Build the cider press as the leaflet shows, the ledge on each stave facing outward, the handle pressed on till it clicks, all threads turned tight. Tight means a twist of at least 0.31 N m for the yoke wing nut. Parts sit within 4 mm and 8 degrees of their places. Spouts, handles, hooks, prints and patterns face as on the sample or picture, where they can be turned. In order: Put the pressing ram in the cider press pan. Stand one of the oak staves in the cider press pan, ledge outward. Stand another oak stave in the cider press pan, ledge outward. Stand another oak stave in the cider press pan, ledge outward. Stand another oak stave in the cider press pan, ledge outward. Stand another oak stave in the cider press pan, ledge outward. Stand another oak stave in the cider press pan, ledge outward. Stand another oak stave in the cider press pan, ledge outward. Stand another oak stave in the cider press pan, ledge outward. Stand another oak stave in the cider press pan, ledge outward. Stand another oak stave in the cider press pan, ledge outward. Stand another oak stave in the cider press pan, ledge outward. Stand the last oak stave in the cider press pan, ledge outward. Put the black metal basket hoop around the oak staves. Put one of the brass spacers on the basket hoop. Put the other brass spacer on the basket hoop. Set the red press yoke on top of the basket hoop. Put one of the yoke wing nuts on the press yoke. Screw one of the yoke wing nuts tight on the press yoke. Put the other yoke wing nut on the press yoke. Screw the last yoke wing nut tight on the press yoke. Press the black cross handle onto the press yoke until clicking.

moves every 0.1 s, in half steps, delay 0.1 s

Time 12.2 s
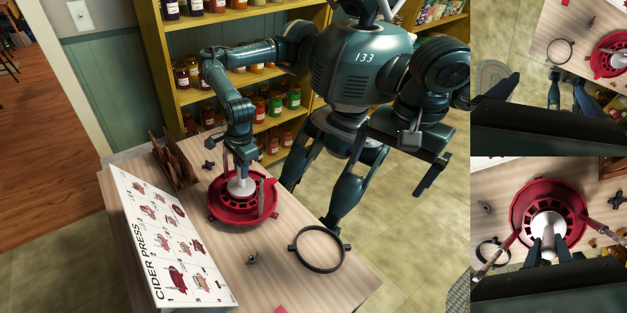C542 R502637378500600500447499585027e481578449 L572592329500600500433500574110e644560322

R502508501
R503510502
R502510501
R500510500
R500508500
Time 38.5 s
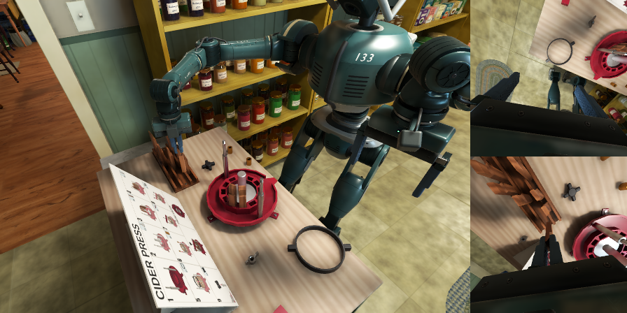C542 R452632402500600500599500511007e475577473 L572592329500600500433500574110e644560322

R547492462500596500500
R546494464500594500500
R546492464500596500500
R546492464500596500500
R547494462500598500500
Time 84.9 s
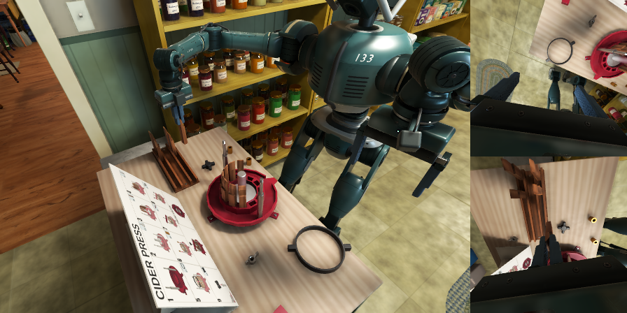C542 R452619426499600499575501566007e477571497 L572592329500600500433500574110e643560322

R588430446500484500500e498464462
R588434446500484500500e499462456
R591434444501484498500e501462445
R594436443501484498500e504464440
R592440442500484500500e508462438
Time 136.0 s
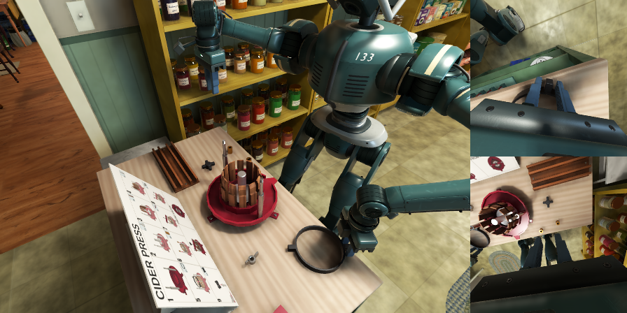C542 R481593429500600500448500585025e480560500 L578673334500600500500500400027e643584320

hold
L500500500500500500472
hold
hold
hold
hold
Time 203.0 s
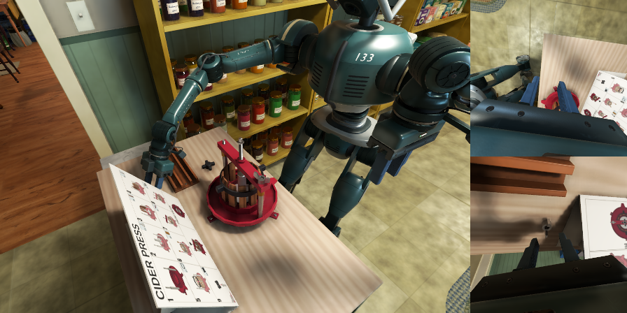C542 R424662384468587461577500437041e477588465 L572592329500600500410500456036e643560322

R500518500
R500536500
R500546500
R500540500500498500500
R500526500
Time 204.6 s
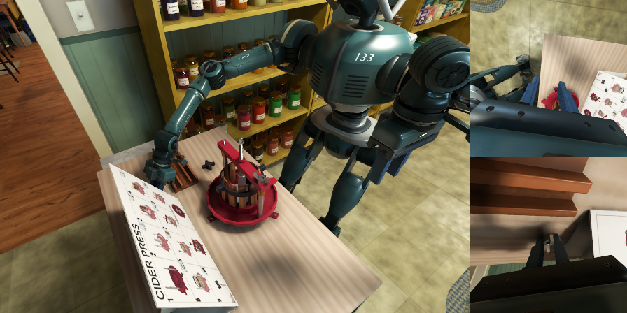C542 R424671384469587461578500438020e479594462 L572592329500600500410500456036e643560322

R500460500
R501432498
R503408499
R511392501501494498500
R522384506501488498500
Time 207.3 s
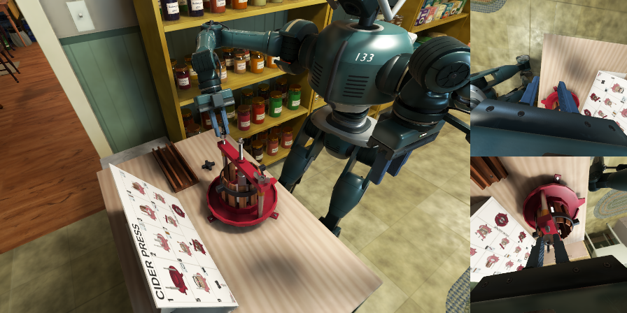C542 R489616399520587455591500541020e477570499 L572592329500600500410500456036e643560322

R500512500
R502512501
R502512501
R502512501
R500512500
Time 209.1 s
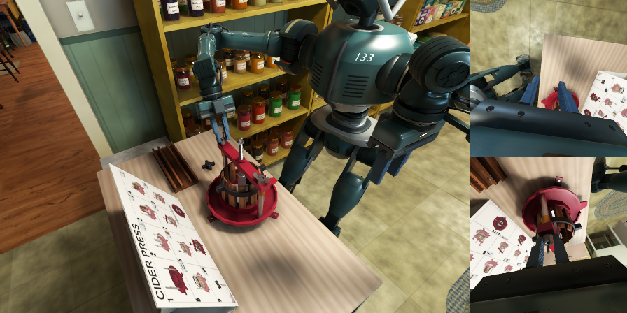C542 R489621399520587455591501541026e477572499 L572592329500600500410500456036e643560322

hold
hold
hold
R502502501503494499500
R505504503506466501500
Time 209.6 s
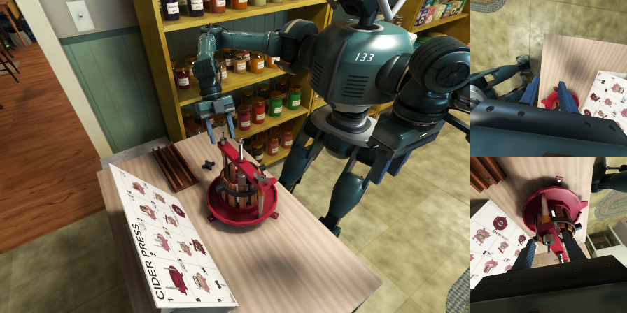C542 R489621399520587455591501541054e477572499 L572592329500600500410500456036e643560322

R507506504510438506500
R506506506514414512500
R504504505513402517500
R503502506510396519500e496486422
R502502505507394520500
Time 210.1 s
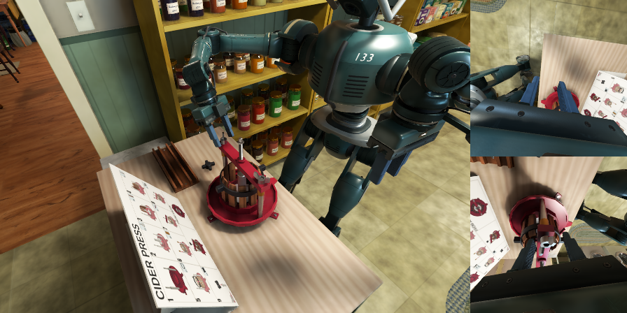C542 R490622400533592479554500584054e475572486 L572592329500600500410500456036e643560322

R500502504502396522500
R509502505500394521500
R516502504498390520500
R510504506494390519500e504490477
R496502500486394517500
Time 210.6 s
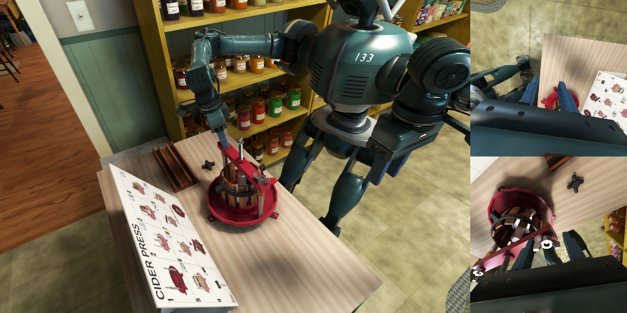C542 R489622401518598508463500593054e476570471 L572592329500600500410500456036e643560322

R492502493485398514500
R498500492482404511500
R499500493484418507500
R500500496491452504500
R501500498496482503500
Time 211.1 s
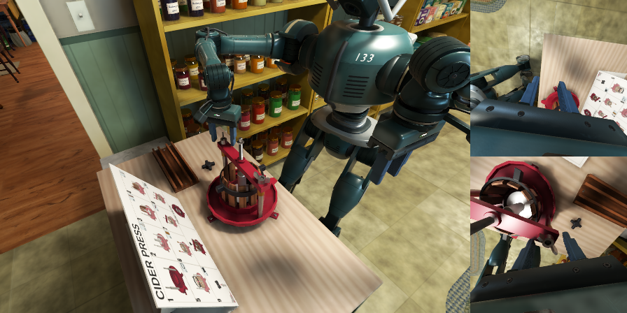C542 R489622400500600502405500531054e476570472 L572592329500600500410500456036e643560322

hold
hold
R500500500500502500460
R500500500500502500460
R500500500500500500460
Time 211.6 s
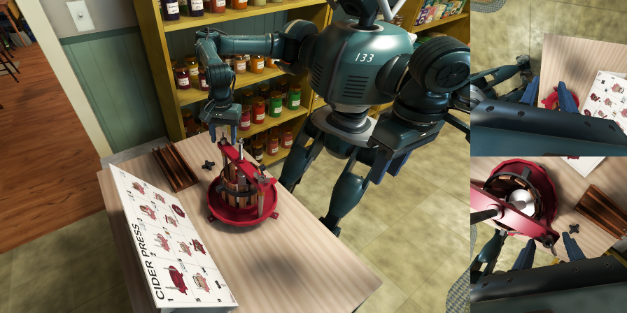C542 R489622400499600500403499524049e476570473 L572592329500600500410500456036e643560322

R500500500501500498460
R500500500501500498465
R500500500500500500500
hold
hold
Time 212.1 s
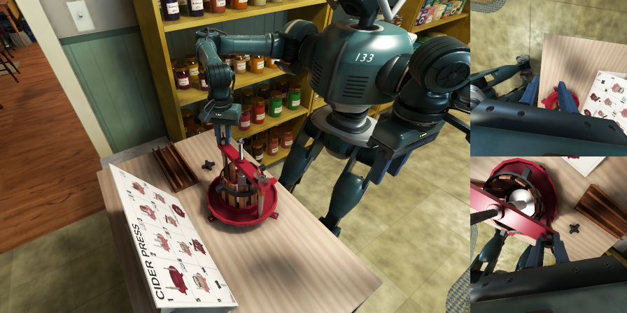C542 R489622400500600500403500524020e476570473 L572592329500600500410500456036e643560322

R498500499500506500500
R498500499500530500500
R500500500500560500500e501492498
R500500500500588500500
R500500500500606500500
R498500499502612501500
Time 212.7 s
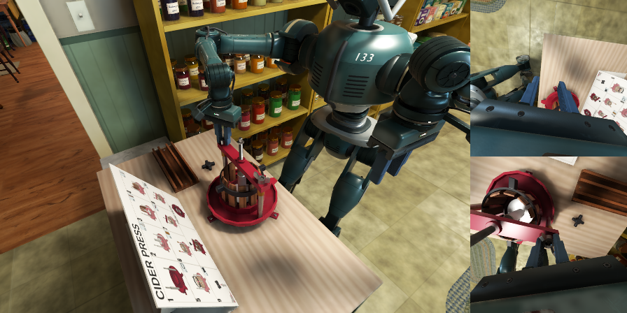C542 R489622400500600500419500559020e476569473 L572592329500600500410500456036e643560322

R498500499502614501500e501492498
R498500499502616501500
R499500502502616501500
R499500502502614501500e501490503
R499500502502614501500
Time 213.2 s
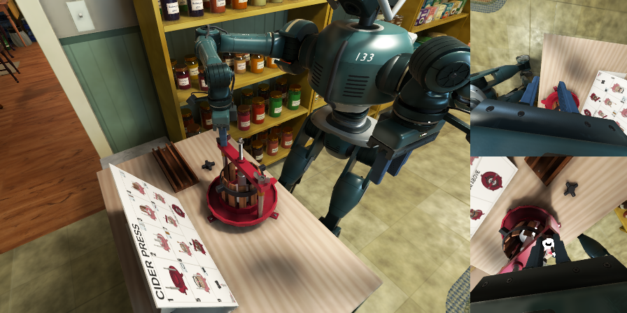C542 R489622399500600500509500600020e476568473 L572592329500600500410500456036e643560322

R499500502502616501500
R499500502503616499500
R499500502503616499500e502490497
R499500502503614499500
R499502502503616499500
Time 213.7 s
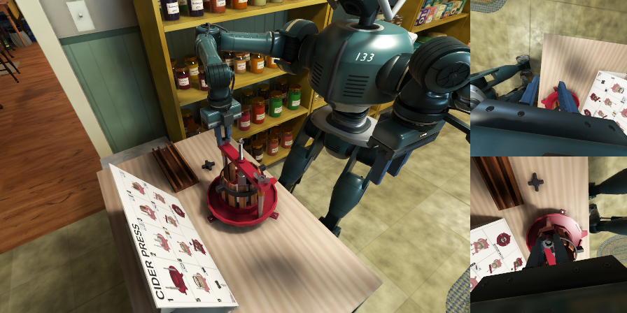C542 R489622399500600499590500543020e476566473 L572592329500600500410500456036e643560322

R499502502503616499500
R499502502503616499500e502490497
R499502502501614498500
R499502502501614498500
R499502502501616498500
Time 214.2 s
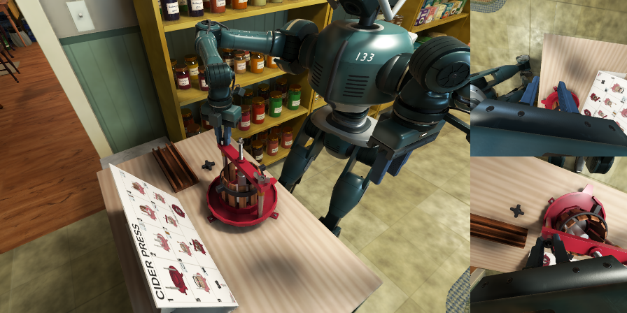C542 R489623399500600499583500444020e476564473 L572592329500600500410500456036e643560322

R500502500501616498500e503488499
R500502500501616498500
R500502500501614498500
R499502502501614498500
R499502502501616498500
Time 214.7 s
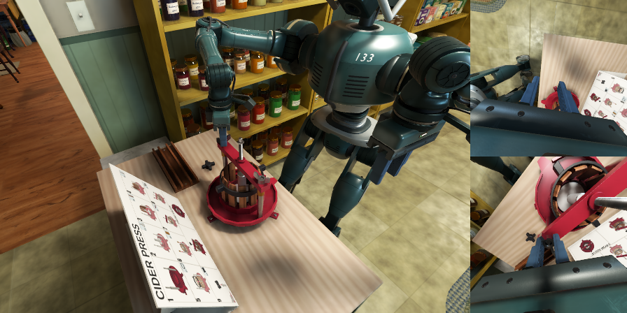C542 R489623399499600500484499401020e477561473 L572592329500600500410500456036e643560322

R499502502500616500500e503486499
R500502500500614500500
R500502500500604500500
R497502501500564500500
R497502501500524500500
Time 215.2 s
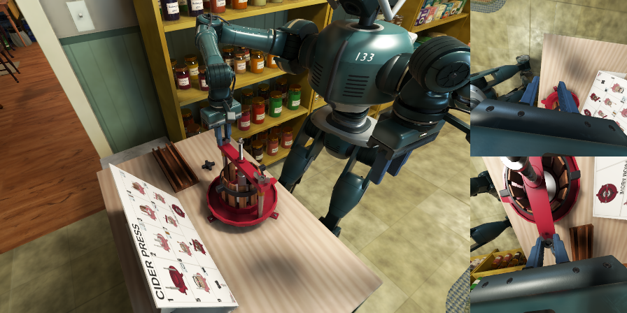C542 R489623399499600500412499453020e478559472 L572592329500600500410500456036e643560322

hold
hold
R498502499500500500535
hold
hold
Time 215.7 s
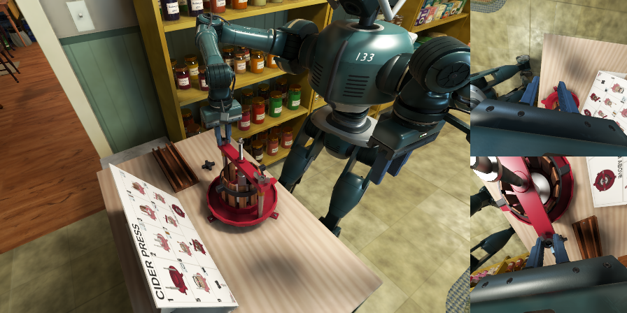C542 R489623399499600500407500463020e478559472 L572592329500600500410500456036e643560322

R500500500
hold
hold
R500498500500492500500
R500498500500468500500
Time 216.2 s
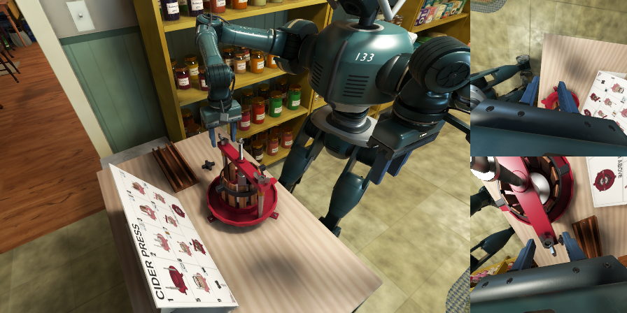C542 R489623399499600500407499462055e478559472 L572592329500600500410500456036e643560322

R500500500498438499500
R500500500498408499500
R500500500500390500500e499504502
R500500500500382500500
R500500500500380500500
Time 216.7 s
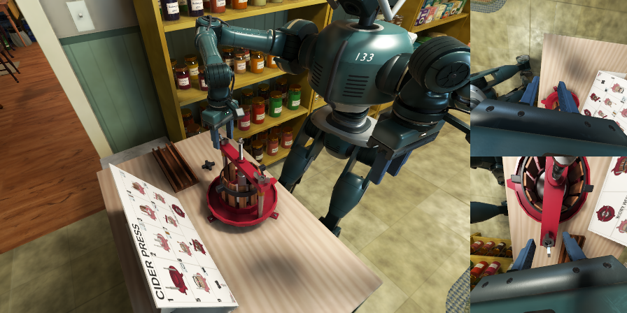C542 R489623400500600499446499416055e477560473 L572592329500600500410500456036e643560322

R500498500500380500500
R500498500500380500500
R500500500500380500500e499506497
R500500500498380499500
R501498498498378499500
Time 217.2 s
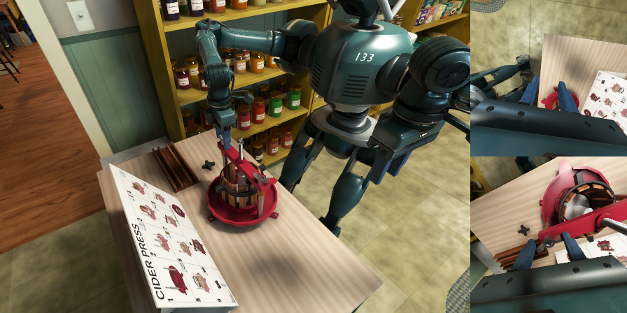C542 R489622400500600500549500413055e477563473 L572592329500600500410500456036e643560322

R502498501500378500500
R500500500500378500500e499506497
R500500500500380500500
R500500500498380499500
R500500500498380499500
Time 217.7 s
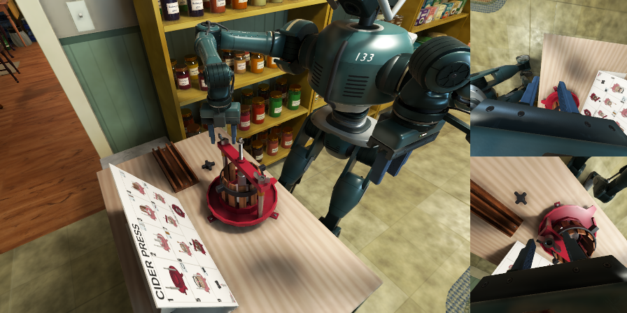C542 R489622399500600500599500515055e476566473 L572592329500600500410500456036e643560322

R500498500500380500500e500500500
R500498500500380500500
R500498500500380500500
R499500502500378500500
R500500500500380500500
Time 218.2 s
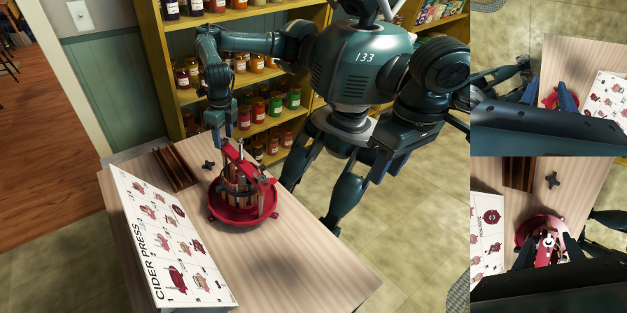C542 R489622400500600500532500595055e476567473 L572592329500600500410500456036e643560322

R500500500500382500500
R500500500500378500500e500500500
R500498500500378500500
R500498500500380500500
R500500500501380498500
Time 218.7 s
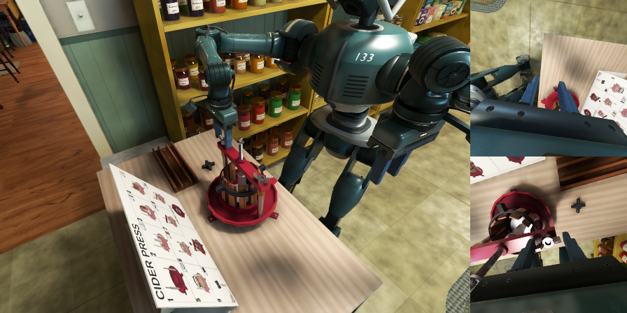C542 R489622400499600500440499580055e476568473 L572592329500600500410500456036e643560322

R500500500500380500500
R500498500500390500500
R500500500500434500500e500500500
R500500500500476500500
hold
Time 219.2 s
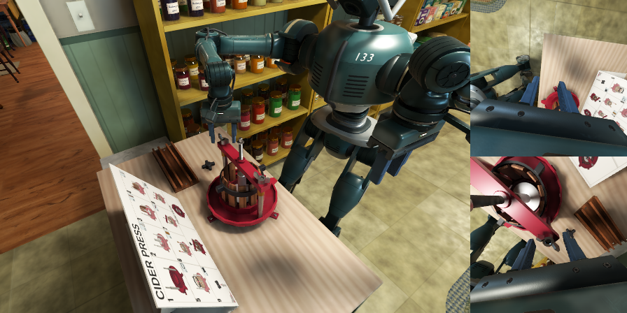C542 R489622400499600500400499497055e476570473 L572592329500600500410500456036e643560322

R500500500
R500500500500500500460
R500500500500500500460
R500500500500500500460
R500500500500500500460
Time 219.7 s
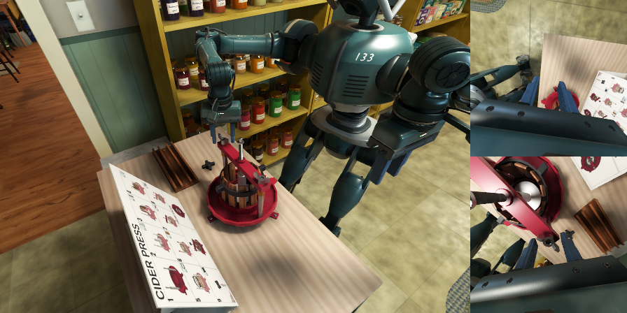C542 R489621400499600500400499496042e476570473 L572592329500600500410500456036e643560322

R500500500500500500467
hold
hold
hold
R500500500500508500500
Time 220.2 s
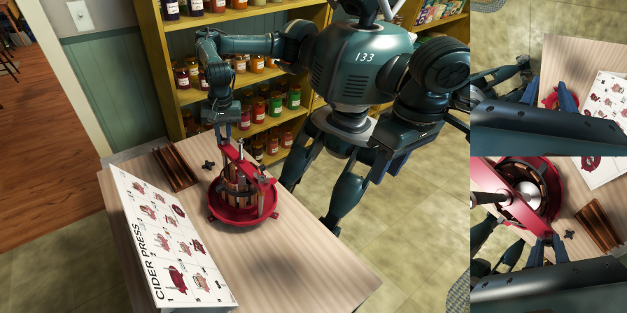C542 R489621400499600500400499496020e476570473 L572592329500600500410500456036e643560322

R500500500500532500500
R500500500500562500500
R500500500500592500500
R500500500500610500500e501490503
R500500500500618500500
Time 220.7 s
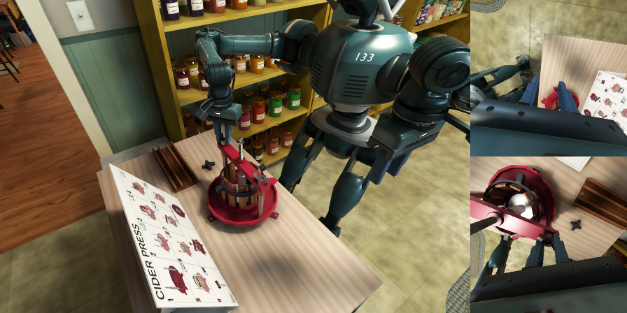C542 R489621400499600500411499546020e476570473 L572592329500600500410500456036e643560322

R500500500500620500500
R500500500500620500500
R500500500500622500500e502488497
R500500500502620501500
R499500502502622501500
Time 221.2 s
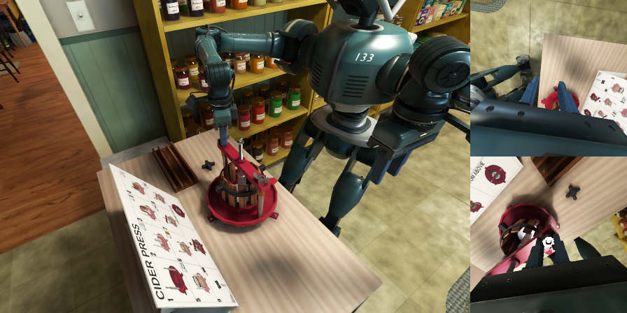C542 R489622399500600500499500600020e476567473 L572592329500600500410500456036e643560322

R499500502500620500500
R499500502503620499500
R500500500503620499500e502490497
R500500500501620498500
R500500500501622498500
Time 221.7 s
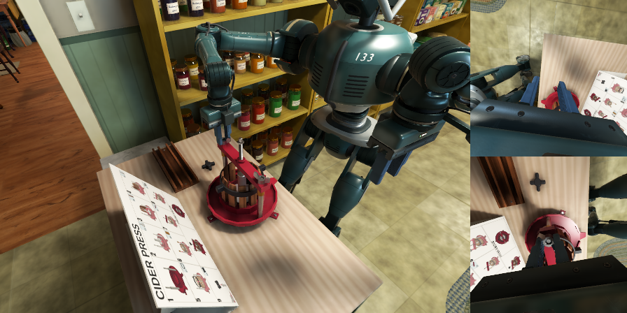C542 R489622399500600500588500547020e476566473 L572592329500600500410500456036e643560322

R499500502501622498500
R499500502501620498500e503486499
R500500500501620498500
R500500500501620498500
R500500500501622498500
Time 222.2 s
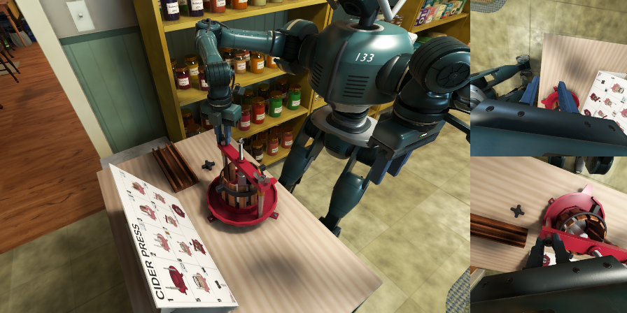C542 R489622399500600499583500444020e477563473 L572592329500600500410500456036e643560322

R499502502501622498500
R499502502501622498500
R499502502501622498500e503488499
R500502500500620500500
R499502502500620500500
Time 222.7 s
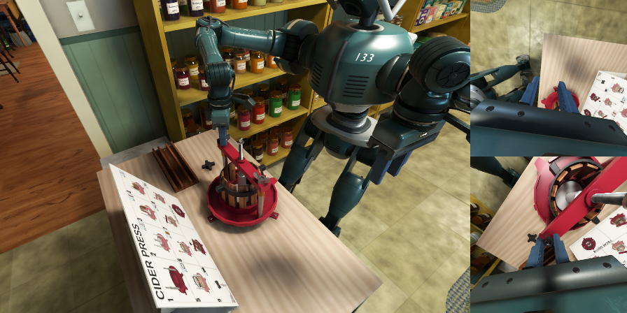C542 R489622399500600499488499401020e477561473 L572592329500600500410500456036e643560322

R499502502500622500500
R497502501500620500500
R497502501500610500500e504486497
R497502501500568500500
R497502501500526500500
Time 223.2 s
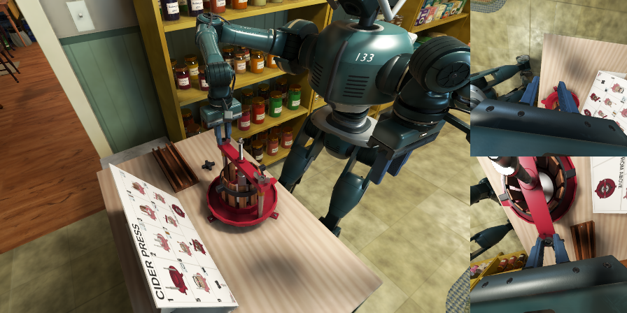C542 R489622399499600500409499458020e478558473 L572592329500600500410500456036e643560322

hold
hold
R500500500
hold
hold
hold
R500500500500500500534
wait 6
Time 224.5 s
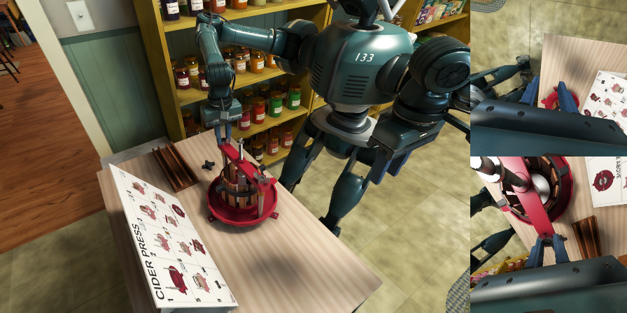C542 R489622399499600500407499463028e478558473 L572592329500600500410500456036e643560322

hold
hold
hold
R500500500500496500500
R500500500500472500500
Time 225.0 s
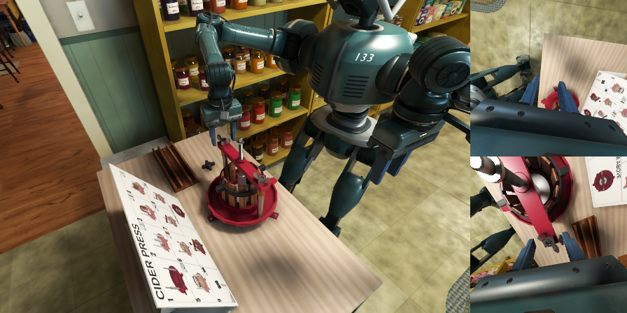C542 R489622399499600500407499463054e478558473 L572592329500600500410500456036e643560322

R497500501500444500500
R497500501500414500500
R500500500500392500500
R502502501500380500500
R500500500500378500500e498508499
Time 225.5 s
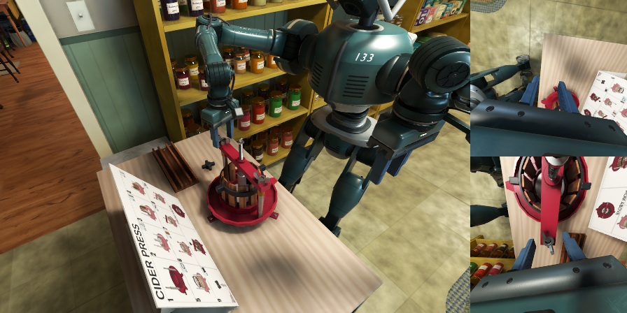C542 R489622400499600500442499418054e477560473 L572592329500600500410500456036e643560322

R500500500500378500500
R501500498500378500500
R500500500501380498500
R500500500501380498500e499504502
R500500500498378499500
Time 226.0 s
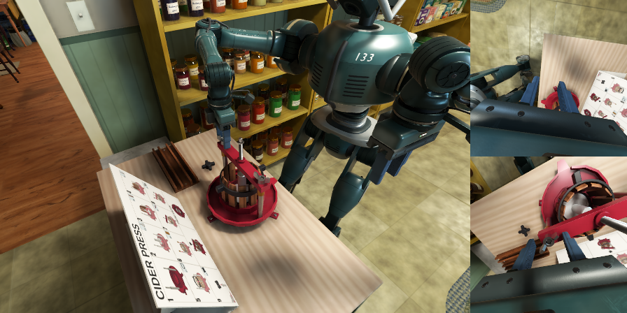C542 R489622399500600500547500412054e477563473 L572592329500600500410500456036e643560322

R500498500498378499500
R500500500500380500500
R500500500500380500500
R500500500500380500500e499504502
R500498500498378499500
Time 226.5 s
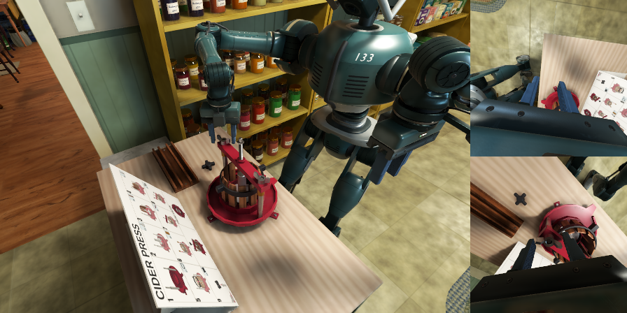C542 R489622399501600500600499502054e476565473 L572592329500600500410500456036e643560322

R500500500498380499500
R500500500500380500500
R500500500500380500500
R500500500500380500500e499504502
R500500500500378500500
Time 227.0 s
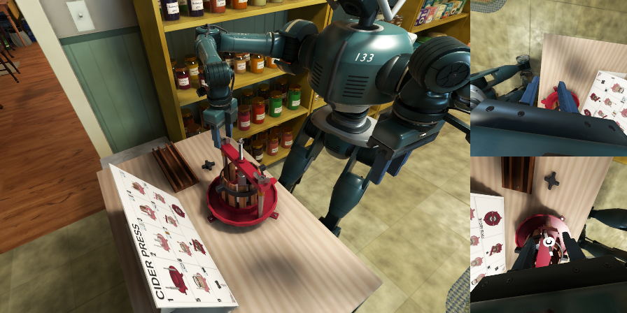C542 R489621399500600500545500589054e476567473 L572592329500600500410500456036e643560322

R500500500500378500500
R500500500500378500500e499506502
R500500500500380500500
R500500500500378500500
R500500500501378498500e500500500
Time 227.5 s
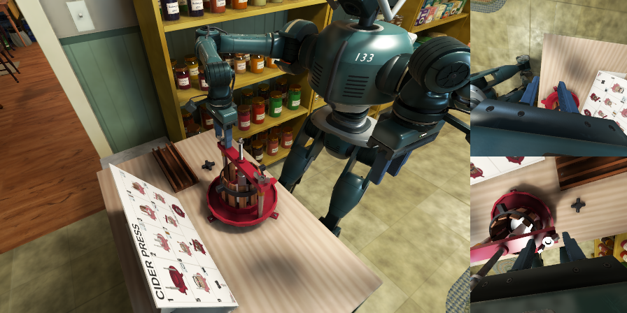C542 R489621400499600500440499580054e476569473 L572592329500600500410500456036e643560322

R500500500501378498500
R500498500500384500500
R500500500498422499500
R500500500500468500500
hold
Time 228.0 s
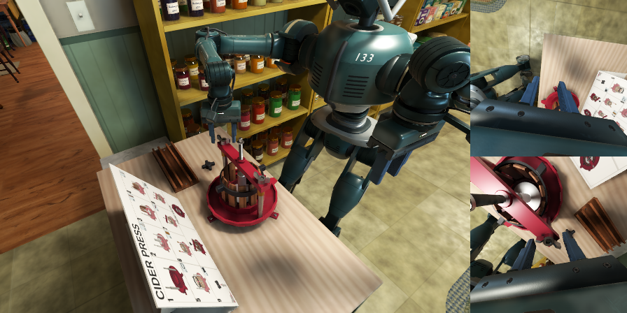C542 R489621400500600500400500495054e476570473 L572592329500600500410500456036e643560322

hold
R500500500500502500460
R500500500500500500460
R500500500500500500460
R500500500500500500460
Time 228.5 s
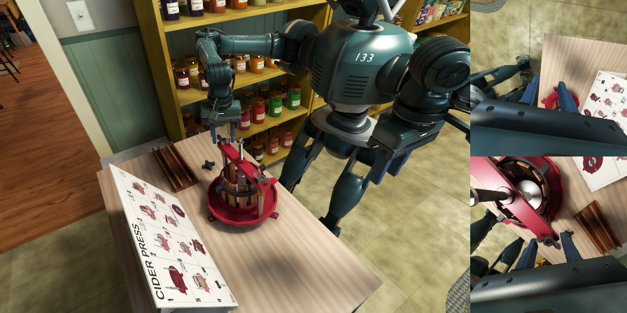C542 R489621400499600500400499493041e476570473 L572592329500600500410500456036e643560322

hold
hold
R500500500500504500500
R500500500500526500500
R500500500500552500500
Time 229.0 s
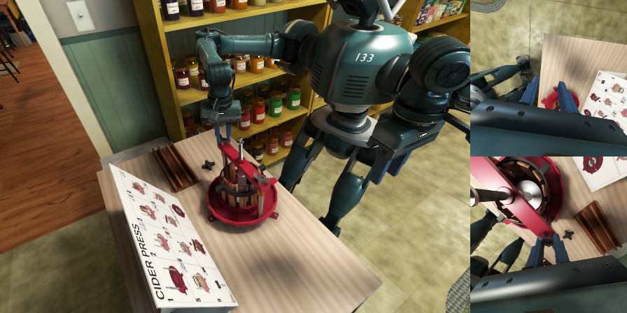C542 R489621399499600500400499493020e476570473 L572592329500600500410500456036e643560322

R500502500500580500500
R500502500500600500500e501492498
R500502500500610500500
R500502500500612500500
R499502502500612500500
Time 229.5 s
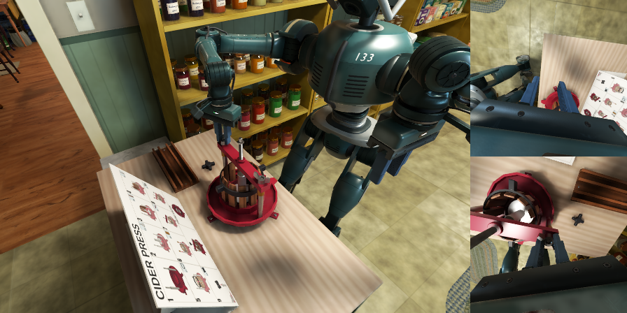C542 R489621399500600500421500562020e476569473 L572592329500600500410500456036e643560322

R499502502502612501500e501494498
R500502500502614501500
R500502500502612501500
R500502500502612501500e502490497
R499502502502614501500
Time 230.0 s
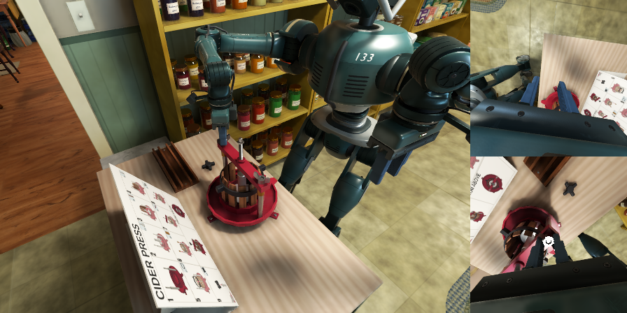C542 R489621399500600500511500599020e476568473 L572592329500600500410500456036e643560322

R499502502502614501500
R499502502503610499500
R500502500503598499500
R500502500503580499500e501492498
R500502500503572499500
